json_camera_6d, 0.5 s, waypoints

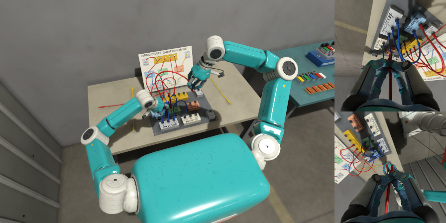R 119 -119 862, -28 55 78, -75 39 -54, 0, tips 0 0 121, 7 0 123, 0 13 121, -11 0 121. L -22 -19 1056, 39 18 90, -92 12 37, 5, tips 0 7 122, 8 0 122, 0 -11 123, -9 0 123. Base. Camera 1075, 1 -62 -79
{"right": {"position": [0.119, -0.119, 0.862], "rotation": [0.601, 0.737, -0.308, -0.749, 0.386, -0.539], "gripper": 0.000, "thumb": [0.000, 0.000, 0.121], "index": [0.007, 0.000, 0.123], "middle": [0.000, 0.013, 0.121], "ring": [-0.011, 0.000, 0.121]}, "left": {"position": [-0.022, -0.019, 1.056], "rotation": [0.042, 0.976, -0.212, -0.921, 0.120, 0.372], "gripper": 0.005, "thumb": [0.000, 0.007, 0.122], "index": [0.008, 0.000, 0.122], "middle": [0.000, -0.011, 0.123], "ring": [-0.009, 0.000, 0.123]}, "base": [0.000, 0.000, 0.000]}

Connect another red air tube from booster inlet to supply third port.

{"right": {"position": [0.119, -0.120, 0.862], "rotation": [0.602, 0.736, -0.310, -0.749, 0.385, -0.539], "gripper": 0.000, "thumb": [0.000, 0.015, 0.108], "index": [-0.021, 0.000, 0.100], "middle": [0.003, -0.012, 0.103], "ring": [0.009, 0.003, 0.108]}, "left": {"position": [-0.022, -0.020, 1.056], "rotation": [0.041, 0.976, -0.213, -0.921, 0.120, 0.372], "gripper": 0.000, "thumb": [0.000, -0.012, 0.110], "index": [-0.018, -0.003, 0.102], "middle": [-0.001, 0.020, 0.098], "ring": [0.019, -0.003, 0.102]}, "base": [0.128, -0.005, -0.265]}
